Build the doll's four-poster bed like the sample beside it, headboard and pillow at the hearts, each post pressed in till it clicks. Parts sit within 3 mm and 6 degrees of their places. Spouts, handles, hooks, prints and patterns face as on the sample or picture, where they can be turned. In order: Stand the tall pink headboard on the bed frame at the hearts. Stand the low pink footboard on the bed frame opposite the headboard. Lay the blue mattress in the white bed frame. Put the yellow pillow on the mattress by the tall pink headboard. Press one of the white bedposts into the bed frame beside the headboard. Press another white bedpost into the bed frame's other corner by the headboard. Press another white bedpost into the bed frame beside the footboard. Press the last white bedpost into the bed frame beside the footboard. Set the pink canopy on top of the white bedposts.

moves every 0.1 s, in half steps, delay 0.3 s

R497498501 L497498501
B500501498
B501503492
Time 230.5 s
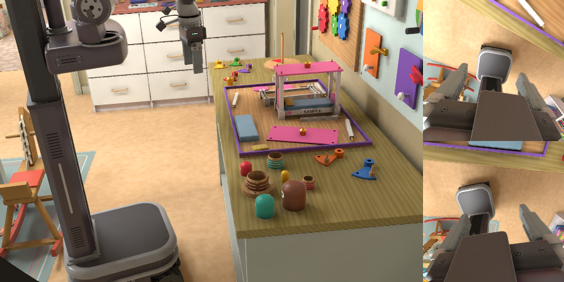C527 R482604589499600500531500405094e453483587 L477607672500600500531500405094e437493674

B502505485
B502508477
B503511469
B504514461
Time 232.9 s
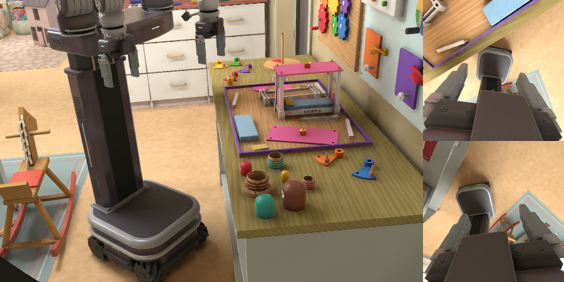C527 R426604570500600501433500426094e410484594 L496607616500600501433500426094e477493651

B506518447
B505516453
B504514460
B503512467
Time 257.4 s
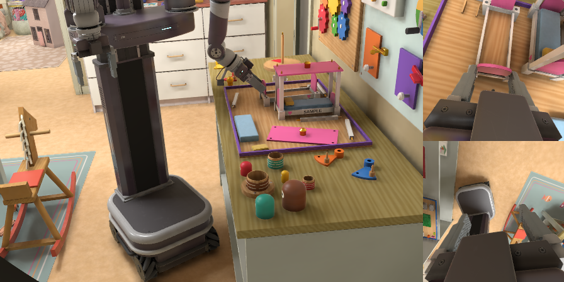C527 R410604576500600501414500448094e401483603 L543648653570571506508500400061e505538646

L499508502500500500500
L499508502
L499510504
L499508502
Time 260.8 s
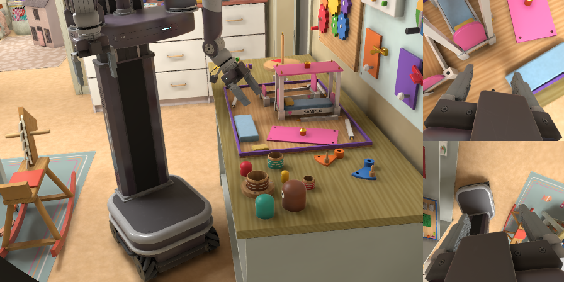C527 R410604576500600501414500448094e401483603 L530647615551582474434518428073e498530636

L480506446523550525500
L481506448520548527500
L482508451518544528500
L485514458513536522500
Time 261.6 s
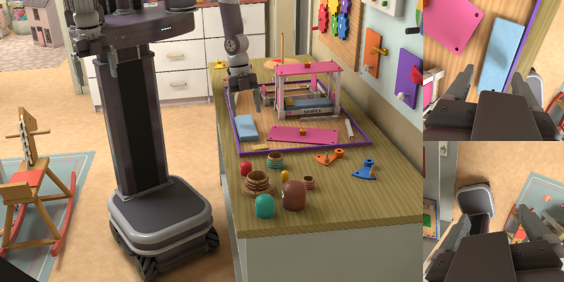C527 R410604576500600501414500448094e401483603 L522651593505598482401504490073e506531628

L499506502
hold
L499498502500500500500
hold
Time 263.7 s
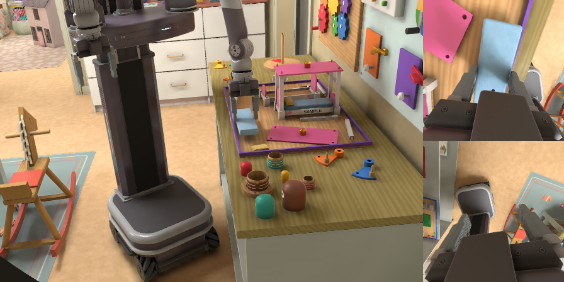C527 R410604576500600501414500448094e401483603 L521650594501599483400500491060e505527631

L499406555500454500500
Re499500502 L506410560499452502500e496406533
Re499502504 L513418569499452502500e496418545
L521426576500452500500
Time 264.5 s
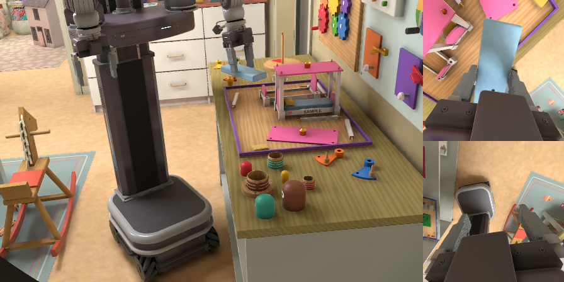C527 R410604576500600501414500448094e401484603 L524613617512598485424500435060e501491650

L565488590501452503500
L568502587502452501500
L573520580502452501500
L573538569502452501500
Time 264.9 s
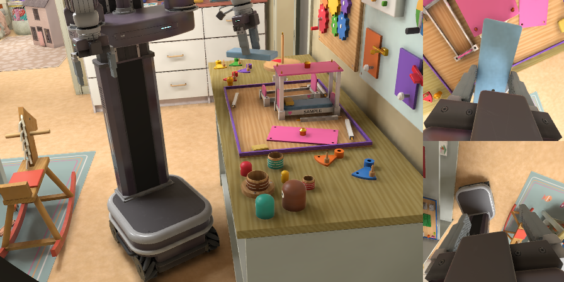C527 R410604576500600501414500448094e401484603 L535606636515598490451498413060e505486662

L572556552502452501500
L570570536503454499500
L564580523503464499500
L558584515501474498500
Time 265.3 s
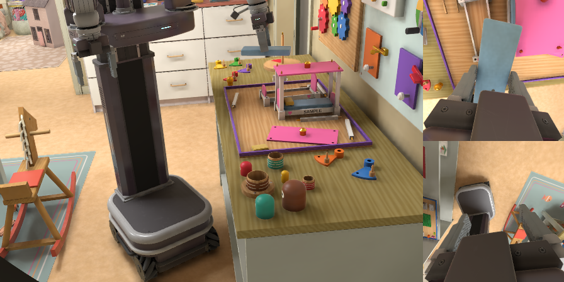C527 R410604576500600501414500448094e401484603 L550613650516599496483499401060e517494667

L552586510501486496500
L545586510501494496500
L530578507
L516564504
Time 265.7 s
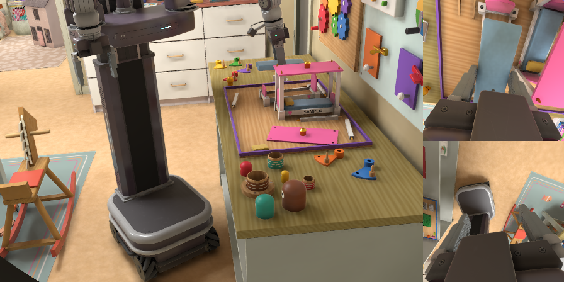C527 R410604576500600501414500448094e401484603 L563630654516599501507500400060e529512665

L506544502
L502526501
L500512500
hold
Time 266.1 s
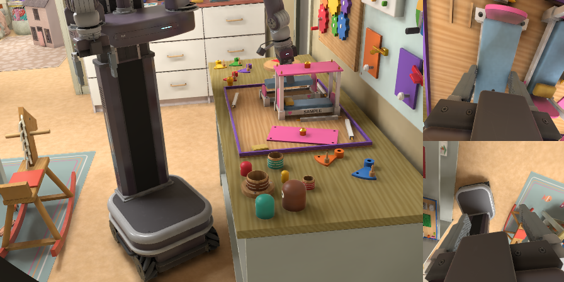C527 R410604576500600501414500448094e401484603 L569646655517599502508500400060e534526665

hold
hold
hold
hold
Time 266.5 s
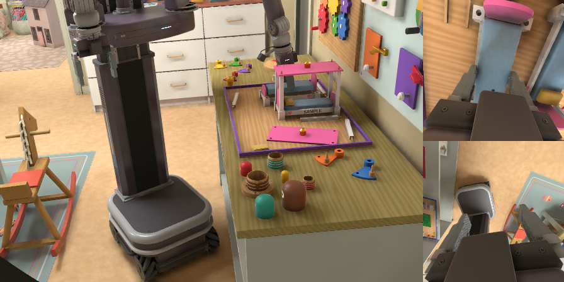C527 R410604576500600501414500448094e401484603 L569649655517598502508500400060e534528665

L497500501
L497504501
L500508500
L500510500
L497508501
L497506501
L497508501
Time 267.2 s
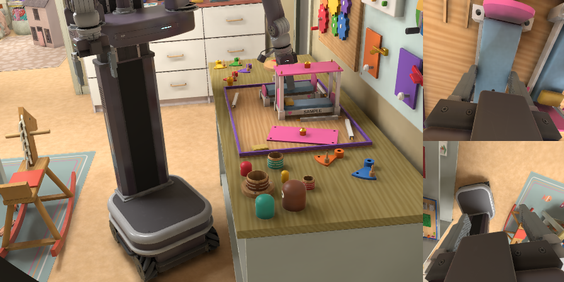C527 R410604576500600501414500448094e401484603 L569650655517598502508500400060e534529665

L497508501
L498508499
L500506500
hold
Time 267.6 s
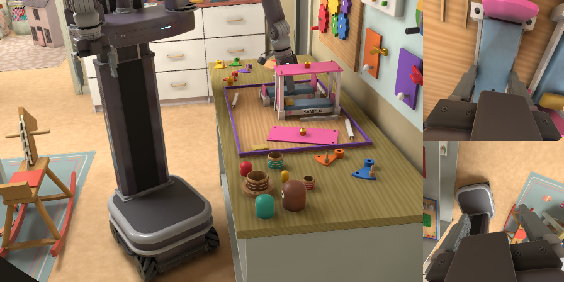C527 R410604576500600501414500448094e401484603 L569653655517598502508500400060e534531665

hold
L497498501500500500512
hold
hold
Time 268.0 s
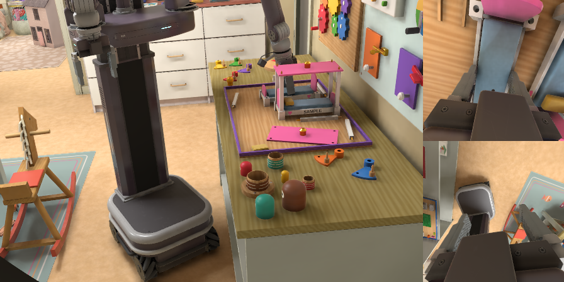C527 R410604576500600501414500448094e401484603 L569654655517598502508500400060e534533665

L500498500
hold
L497488501
L496478500
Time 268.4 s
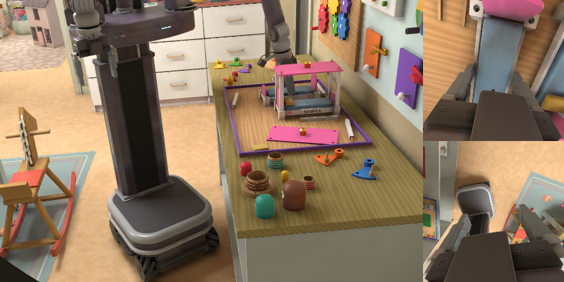C527 R410604576500600501414500448094e401484603 L569654655517599502508500400072e535533665

L490466498
L475460497500500500489
L453458494
L431462490
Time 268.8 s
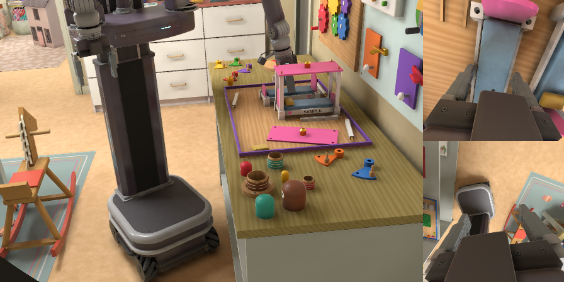C527 R410604576500600501414500448094e401484603 L569651655517598502508500400072e534531665

L412464485500506500500
L403466479499512502500
L405470467499522502500
L414476449499530504500
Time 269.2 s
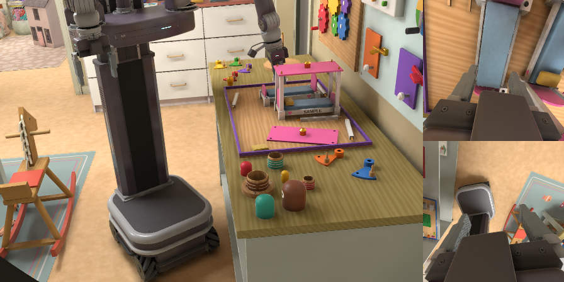C527 R410604576500600501414500448094e401484603 L555642653518598501507500400061e522521664

L430482430497538503500
L445488412497544503500
L463492399497546501500
L475496393497544501500
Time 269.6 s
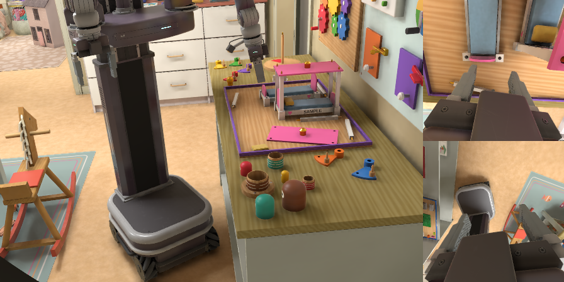C527 R410604576500600501414500448094e401484603 L538637643517598497486499401061e509515660

L487500391496544500500
L494502395496544500500
L497502420496534500500
L498502448498522499500
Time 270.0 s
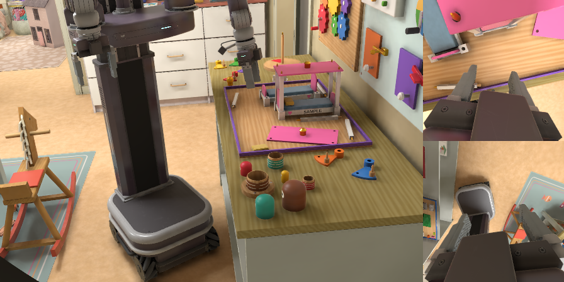C527 R410604576500600501414500448094e401484603 L532636621515598491456498410061e508513645

L499502461498518499500
L500500466498516499500
L502500465498514499500
L500502464498514499500
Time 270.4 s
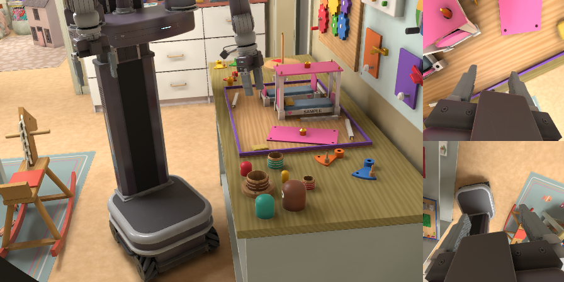C527 R410604576500600501414500448094e401484603 L531636608513598487440497420061e510514636

L500504460498518499500
L500504453498520499500
L498502448497522501500
L499502444496524500500
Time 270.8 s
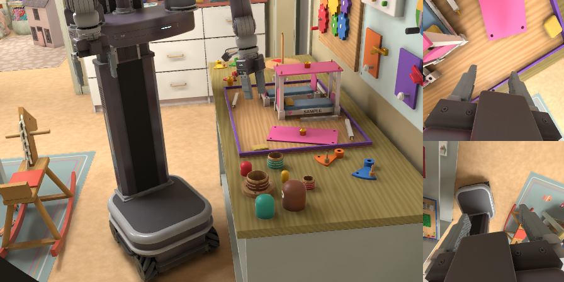C527 R410604576500600501414500448094e401484603 L532637599512598485430498429061e511515629

L499508427496532499500
L498512406497538497500
L497520397496542494500
L497528397496544494500
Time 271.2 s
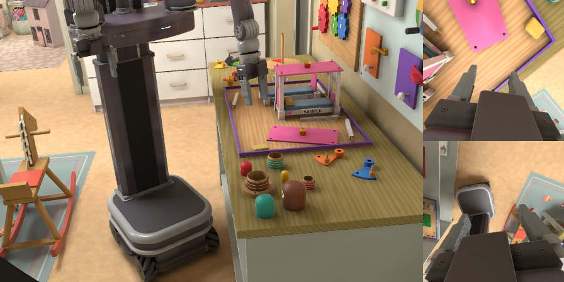C527 R410604576500600501414500448094e401484603 L531638589510598482420497440061e510518626

L495536404495540496500
L493542410495534496500
L495546432495524496500
L497546456497514497500
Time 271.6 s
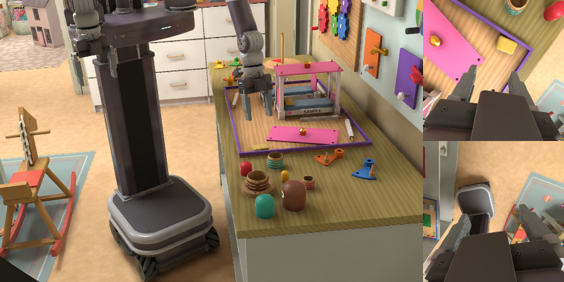C527 R410604576500600501414500448094e401484604 L530645564505597477404498470061e507536619

L499538480
L500526496
L502512501496500499500
hold
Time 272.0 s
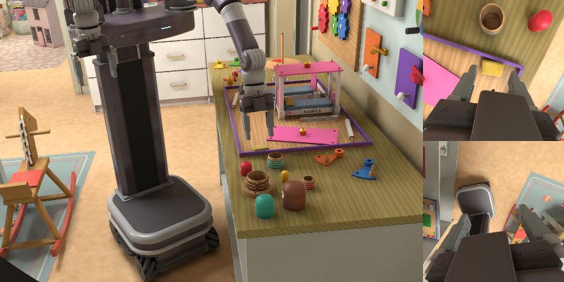C527 R410604576500600501414500448094e401484604 L529654554504597476402500482061e505553617

hold
L499498504500500500500
hold
L499506502
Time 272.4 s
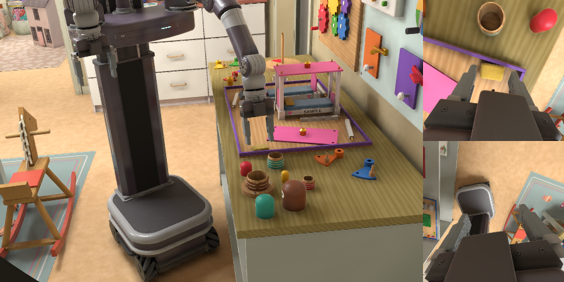C527 R410604576500600501414500448094e401484604 L529656553505597474402500482061e505555617

L500514500
L502518501
L501518503
L499510502
hold
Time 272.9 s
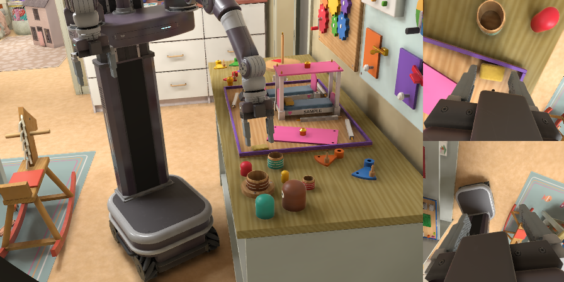C527 R410604576500600501414500448094e401484604 L529658553504597475402500482061e505559617

hold
L499498502500500500484
hold
hold
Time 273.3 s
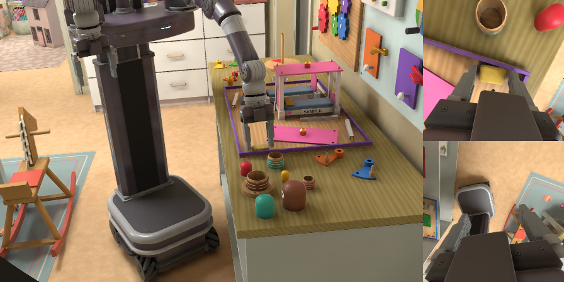C527 R410604576500600501414500448094e401484604 L529661553504597475402500482061e505560617

hold
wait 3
L501490503
L500480504
L500462513
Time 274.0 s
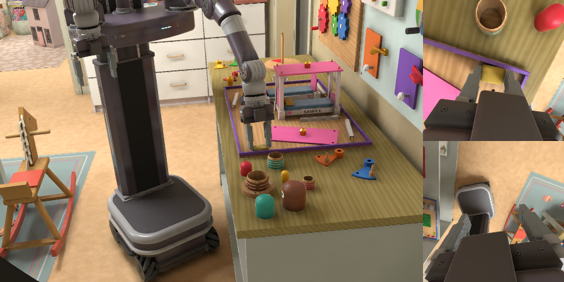C527 R410604576500600501414500448094e401484603 L529661553504597475402500482046e505561617

L499446527502498501500
L501430545505492504500
L499422559508484507500
L500418570511478510500
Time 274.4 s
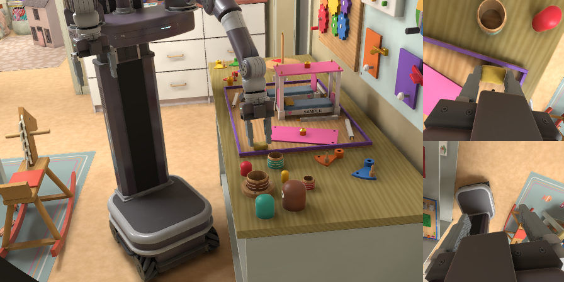C527 R410604576500600501414500448094e401484603 L529657554504597475402500482046e505555617

L500416575515472512500
L504418580517468511500
L508424584517466511500
L513428588516466508500
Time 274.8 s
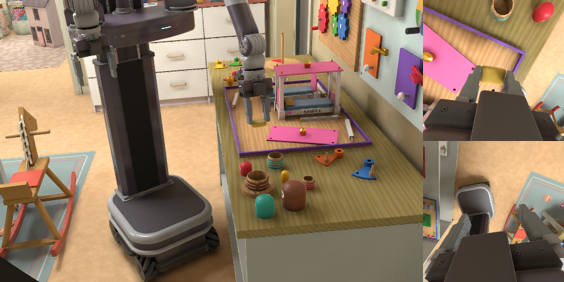C527 R410604576500600501414500448094e401484603 L530639567502598480405496470046e508528621

L518434590517466506500
L523440594515466506500
L527446595514466503500
L531452596513466500500
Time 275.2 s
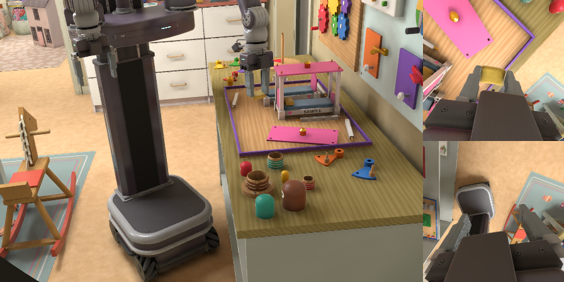C527 R410604576500600501414500448094e401484603 L532625582500600490414495450046e509515627

L534456598513466499500
L538460599511466498500
L543464599508466495500
L544472599505466491500
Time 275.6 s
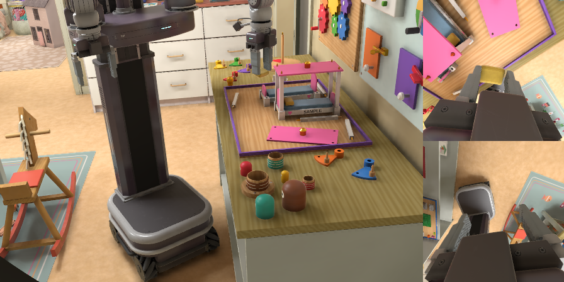C527 R410604576500600501414500448094e401484603 L539613604500600500431500428046e512500640

L547480598503466491500
L552490596504466489500
L559502594502466488500
L564520587499466485500
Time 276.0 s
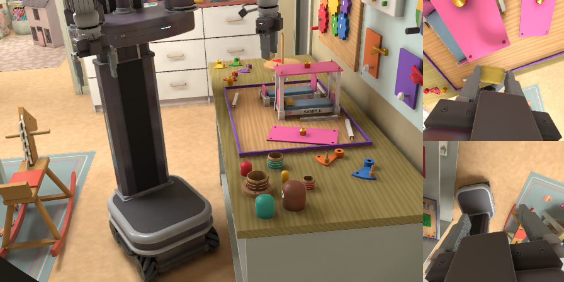C527 R410604576500600501414500448094e401484603 L548606624503600504451505413046e515493652

L565538577497466484500
L565556562495466483500
L564568551494468483500
L562578540492468482500
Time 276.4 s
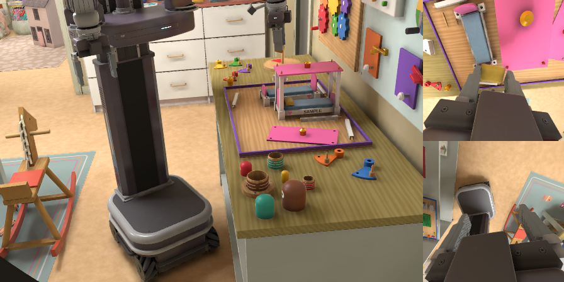C527 R410604576500600501414500448094e401484603 L561609642511599505475508404046e523495661

L558582532491470484500
L554584526492478486500
L551584523493486489500
L542576520496492494500
